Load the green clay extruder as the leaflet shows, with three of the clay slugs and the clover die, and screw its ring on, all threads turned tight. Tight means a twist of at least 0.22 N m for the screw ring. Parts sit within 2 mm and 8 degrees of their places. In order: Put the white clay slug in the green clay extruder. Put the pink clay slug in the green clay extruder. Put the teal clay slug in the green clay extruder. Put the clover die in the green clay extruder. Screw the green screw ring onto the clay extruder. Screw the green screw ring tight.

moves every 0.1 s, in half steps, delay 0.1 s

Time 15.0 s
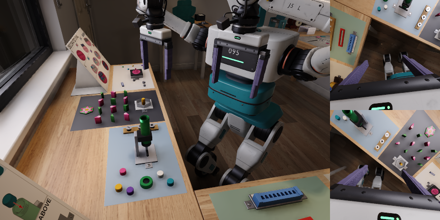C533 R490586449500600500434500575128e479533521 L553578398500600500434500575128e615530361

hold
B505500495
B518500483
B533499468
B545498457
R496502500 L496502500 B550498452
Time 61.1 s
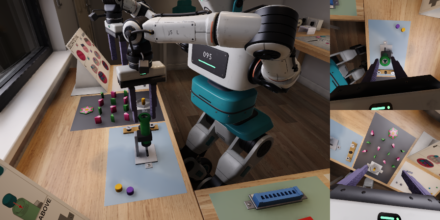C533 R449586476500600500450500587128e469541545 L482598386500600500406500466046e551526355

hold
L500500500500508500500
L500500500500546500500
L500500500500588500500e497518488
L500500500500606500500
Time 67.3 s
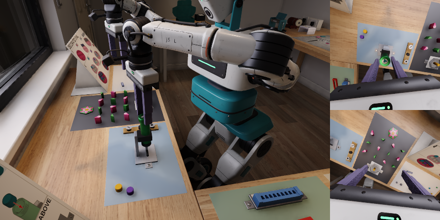C533 R449586476500600500450500587128e469541545 L482598386500600500444500583046e548534351

L500500500500390500500e507478509
L500500500500392500500
L500500500500392500500e507476513
L500500500500398500500
L500500500500436502500
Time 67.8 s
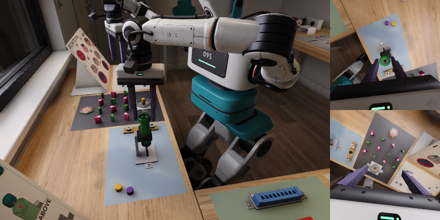C533 R449586476500600500450500587128e469541545 L482598386500600500400500493046e550528354

hold
L500500500500498500500
hold
L500500500500500500483
hold
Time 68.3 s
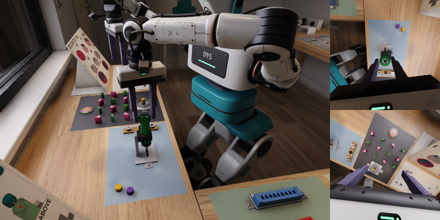C533 R449586477500600500450500587128e469541545 L482598386500600500406500465046e550527355

hold
hold
hold
hold
L500498500500508500500
L500498500500546500500
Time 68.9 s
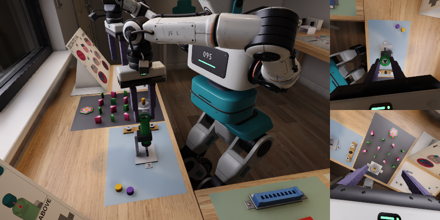C533 R449586476500600500450500587128e469541545 L482598386500600500406500466039e550527355

L500498500500588500500e495516490
L500498500500606500500
L500498500500610500500
L500498500500610500500e493520491
L500498500500610500500
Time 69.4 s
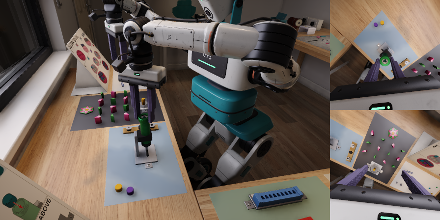C533 R449586476500600500450500587128e469541545 L482598386500600500413500550039e549532352

L500498500500610500500
L500498500500608500500e493518495
L500498500500608500500
L500498500500610500500
L500498500500610500500e494514497
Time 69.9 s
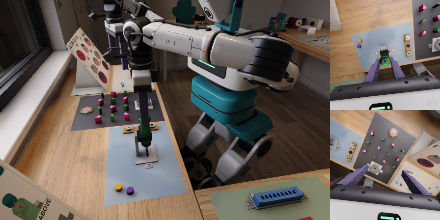C533 R449586477500600500450500587128e469541545 L482598386500600500499500600039e548538349

L500498502500610500500
L500498502500610500500
L500498502500610500500e494514497
L500498502500610500500
L500498502500610500500
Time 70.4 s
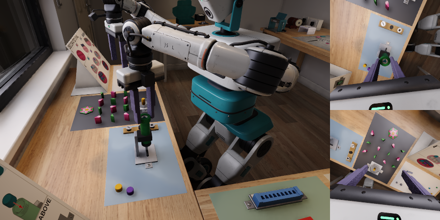C533 R449586476500600500450500587128e469541545 L482599386500600500586500551039e546542348

L500498502500610500500e496512498
L500498502500610500500
L500498502500610500500
L500498502500610500500e496512498
L500496502500610500500
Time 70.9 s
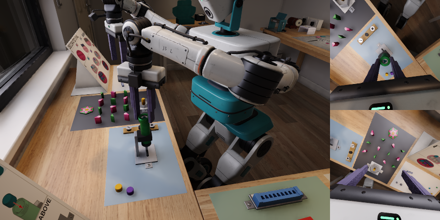C533 R449586476500600500450500587128e469541545 L482599386500600500587500452039e544547347

L500496502500610500500
L500496502500610500500e500510498
L500496502500610500500
L500496502500610500500
L500496502500602500500e496508500
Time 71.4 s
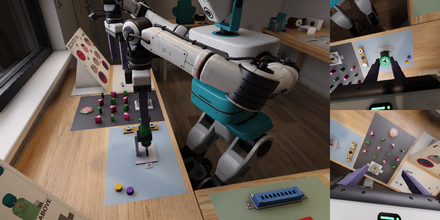C533 R449586476500600500450500587128e469541545 L482599386500600500502500400039e543550347

L500496500500564500500
hold
hold
L500496500500500500500
hold
L500496500500500500510
L500496500500500500507
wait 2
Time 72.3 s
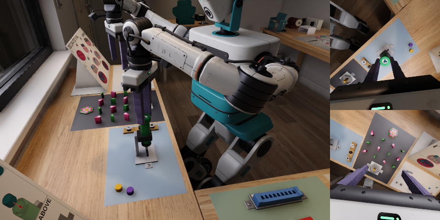C533 R449586476500600500450500587128e469541545 L482599386500600500464500407039e543552347

hold
hold
L500502500500492500500
L502502502500454500500
L502500500500416500500e504490500
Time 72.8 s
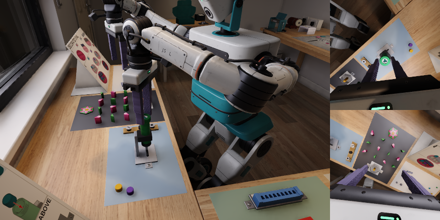C533 R449586476500600500450500587128e469541545 L482598386500600500466500406046e543552347

L500500500500398500500
L500500500502394500500e504486502
L500500500502394500500
L500500500500394500500
L500500500500394500500e504484502
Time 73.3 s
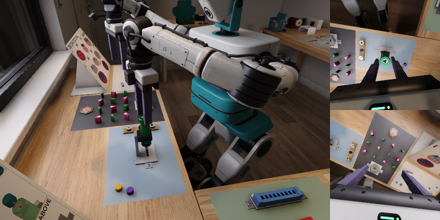C533 R449586477500600500450500587128e469541545 L482598386500600500554500416046e544549347

L500500500500394500500
L500500500500392500500
L500502500500392500500e504484504
L500500500500394500500
L500498500500394500500
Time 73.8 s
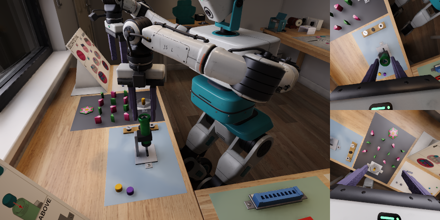C533 R449586476500600500450500587128e469541545 L482598386500600500600500502046e545545347

L500500500500394500500e505480506
L500500500500394500500
L500500500502394500500
L500500500502394500500e505484506
L500500500500394500500
